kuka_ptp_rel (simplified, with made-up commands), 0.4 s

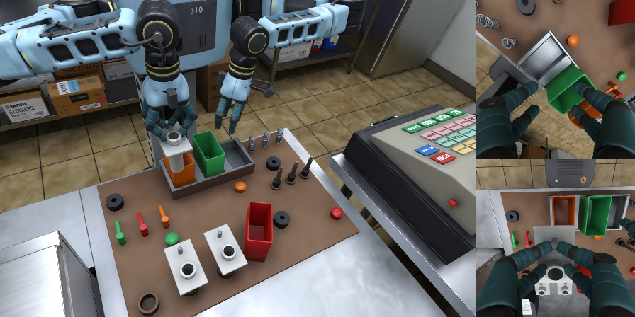R joints 102 45 -80 115 104 -102 -16, 400 -137 257, 2 0 -100, 2 100 0, 3, tips 19 -11 127, 19 9 127, -19 18 130, -19 -19 131. L joints 102 36 -91 125 -82 79 47, 355 30 187, 6 -18 -98, 74 -66 16, 46, tips 19 31 131, 19 -31 131, -19 -31 131, -19 31 131. Torso joints 689. Base. Camera 862 -257 703, -55 36 -75, 46 88 9

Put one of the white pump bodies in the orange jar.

R: PTP_REL {A1 -0.06, A2 -1.17, A3 0.71, A4 3.20, A5 1.01, A6 0.54, A7 4.47}
R: GRIP(0.0)
L: PTP_REL {A1 -5.11, A2 16.31, A3 -2.90, A4 9.43, A5 -6.78, A6 -7.75, A7 21.52}
L: GRIP(19.7)
L: SET_thumb({thumb_x 0.0, thumb_y -9.2, thumb_z -1.6})
L: SET_index({index_x 0.0, index_y 10.4, index_z -2.0})
L: SET_middle({middle_x 0.0, middle_y 10.4, middle_z -2.1})
L: SET_ring({ring_x 0.0, ring_y -10.7, ring_z -2.0})
